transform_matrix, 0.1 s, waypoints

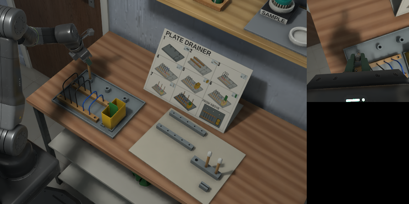R 589 67 146, 35 -9 -93, -24 -97 0, 15. Base. Camera -339 -870 1429, 54 33 -77, 56 -83 4
matrix: 0.906 -0.244 0.345 0.589 -0.227 -0.970 -0.091 0.067 0.357 0.004 -0.934 0.146; gripper: 0.015
base: 0.000 0.000 0.000

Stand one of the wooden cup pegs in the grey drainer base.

matrix: 0.906 -0.244 0.345 0.589 -0.227 -0.970 -0.091 0.067 0.357 0.004 -0.934 0.145; gripper: 0.000
base: 0.000 0.001 0.000
